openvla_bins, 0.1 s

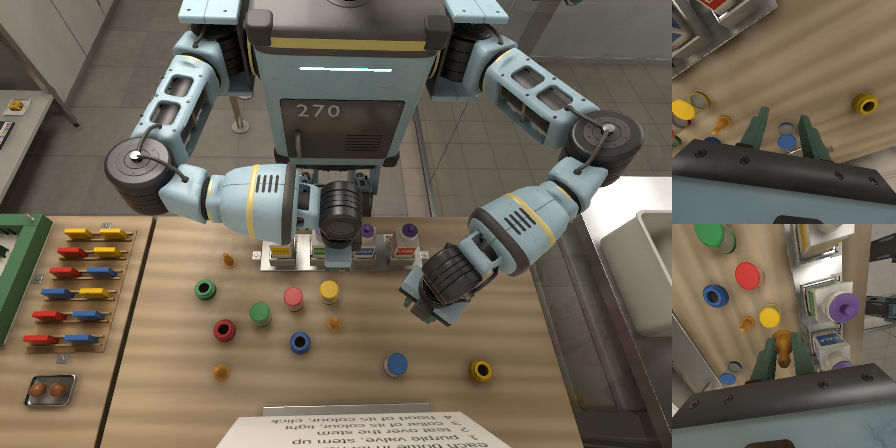R -2 77 762, -5 49 87, -2 -87 49, 22. L 174 179 747, -4 48 88, 78 57 -28, 42. Base. Camera 863, 4 -48 -88

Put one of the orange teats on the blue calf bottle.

139 113 127 128 128 128 39 128 128 128 128 128 128 97 128 128 128
